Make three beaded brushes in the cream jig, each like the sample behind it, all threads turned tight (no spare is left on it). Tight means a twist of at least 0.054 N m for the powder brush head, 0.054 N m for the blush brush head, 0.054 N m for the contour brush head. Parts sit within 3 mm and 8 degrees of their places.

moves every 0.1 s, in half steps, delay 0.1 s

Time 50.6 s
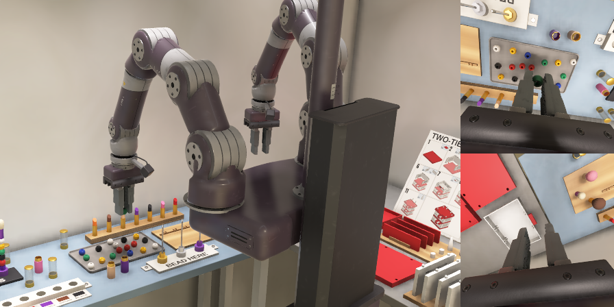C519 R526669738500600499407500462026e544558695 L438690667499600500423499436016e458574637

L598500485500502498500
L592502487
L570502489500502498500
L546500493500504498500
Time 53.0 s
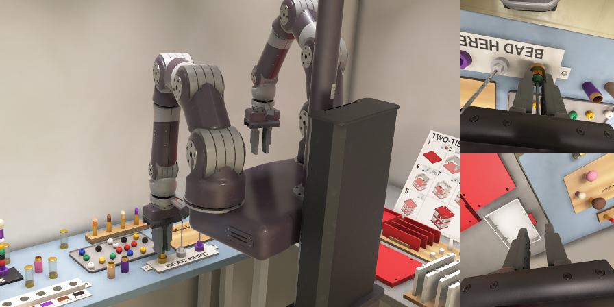C519 R526669738500600499407500462026e544558695 L461716665500600500421500438016e468590649

hold
hold
L500500498500500500510
hold
hold
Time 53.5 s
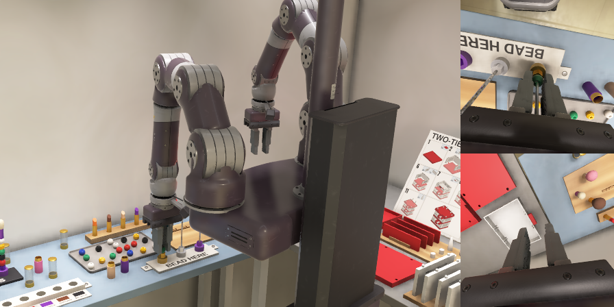C519 R526669738500600499407500462026e544558695 L461716665500600500421500438026e468590650

hold
L500490496
L500476496
L500452498
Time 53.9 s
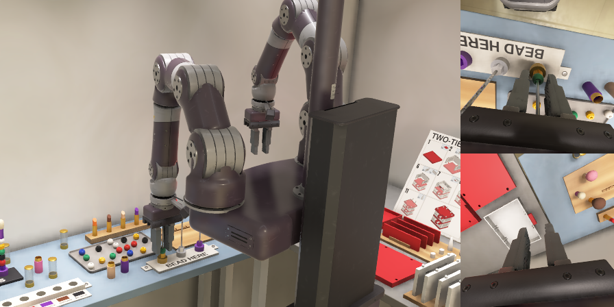C519 R526669738500600499407500462026e544558695 L461715665500600500421500438026e468590649

L500422498500502500500
L492408502
L476412510500498498500
L454438521500494498500
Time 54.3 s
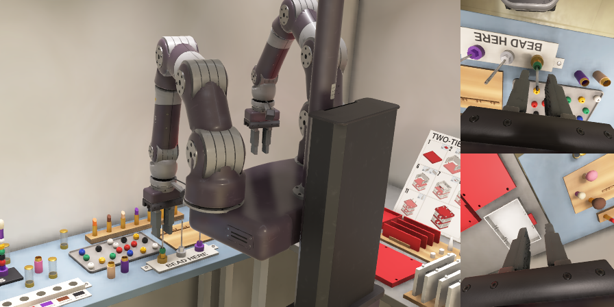C519 R526669738500600499407500462026e544558695 L460701665500600500421500439026e470577644

L426474535500490500500
L407502545498490500500
L405512547498492500500
L411526545500494500500
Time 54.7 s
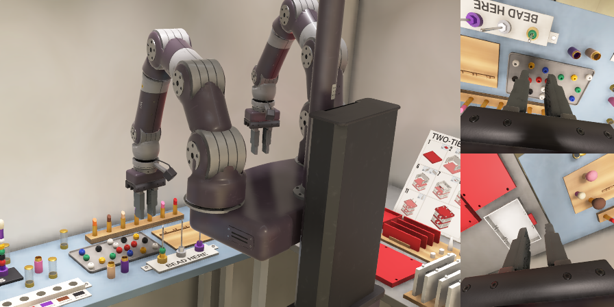C519 R526669738500600499407500462026e544559695 L446694672501600500425500434026e463576642

L419546539502496502500
L438566529
L460582517
L480578510502502502500
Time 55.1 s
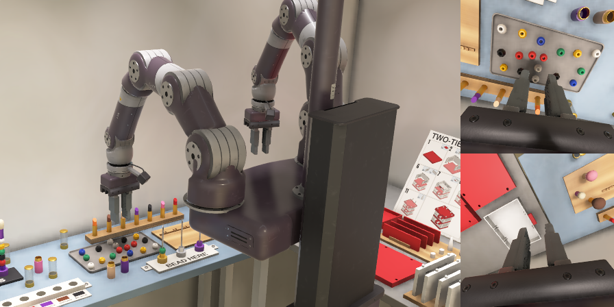C519 R526669738500600499407500462026e544558695 L430703681501600499427500432026e454590646

L494560502
L500534498502502502500
L500514498
L500502498
